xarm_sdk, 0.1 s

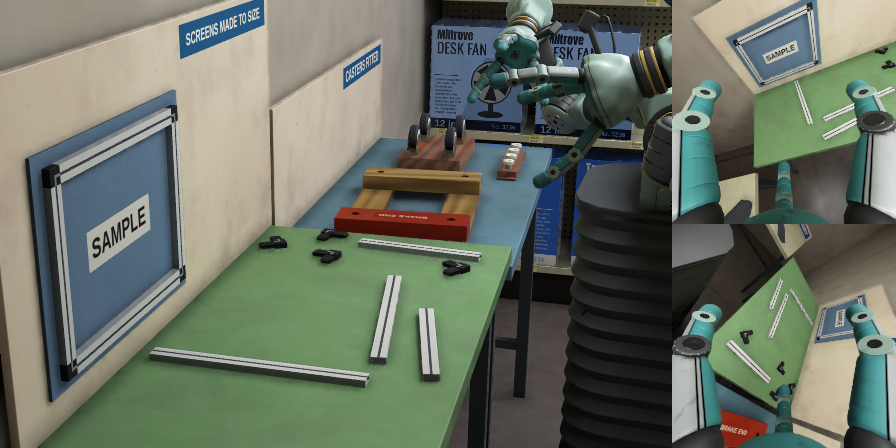R 384 -100 1188, 1 88 -47, 89 21 41, 142, tips 0 -82 147, 71 41 147, -71 41 147. L 228 586 1275, 91 7 -41, 14 -98 15, 142, tips 0 82 147, 71 -41 147, -71 -41 147. Base. Camera 0 1915 1581, 32 -89 -32, -94 -34 0
right.set_servo_cartesian([383.8, -99.9, 1187.6, 138.7, -51.5, 137.8])
right.set_gripper_position(850)
right.move_thumb(0.0, -81.8, 146.7)
right.move_index(70.7, 40.8, 146.7)
right.move_middle(-70.7, 40.8, 146.7)
left.set_servo_cartesian([228.0, 586.1, 1274.9, 160.5, -64.1, 25.6])
left.set_gripper_position(850)
left.move_thumb(0.0, 82.0, 146.6)
left.move_index(71.1, -41.0, 146.5)
left.move_middle(-71.1, -41.1, 146.5)
base.move(0.0, 0.0, 0.0)

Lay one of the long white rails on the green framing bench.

right.set_servo_cartesian([385.0, -98.8, 1187.4, 138.8, -51.6, 137.7])
left.set_servo_cartesian([229.1, 587.3, 1274.0, 160.4, -64.1, 25.6])
base.move(41.5, 34.0, 4.2)
